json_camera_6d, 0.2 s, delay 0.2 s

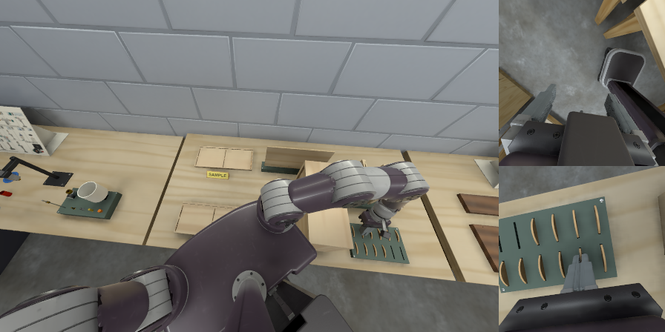R 532 305 774, -3 76 65, -100 -8 6, 3. L -474 494 472, 0 50 87, 82 -49 28, 94. Base. Head -34 60. Camera 1642, 0 -50 -87
{"right": {"position": [0.532, 0.305, 0.774], "rotation": [-0.095, 0.643, -0.760, -0.995, -0.082, 0.056], "gripper": 0.003}, "left": {"position": [-0.474, 0.494, 0.472], "rotation": [-0.571, -0.713, 0.407, 0.821, -0.494, 0.285], "gripper": 0.094}, "base": [0.000, 0.000, 0.000], "head": [-0.601, 1.050]}

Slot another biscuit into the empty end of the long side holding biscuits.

{"right": {"position": [0.531, 0.300, 0.767], "rotation": [-0.094, 0.643, -0.760, -0.995, -0.085, 0.051], "gripper": 0.000}, "left": {"position": [-0.474, 0.494, 0.472], "rotation": [-0.571, -0.713, 0.408, 0.821, -0.495, 0.284], "gripper": 0.094}, "base": [0.000, 0.000, 0.000], "head": [-0.601, 1.049]}
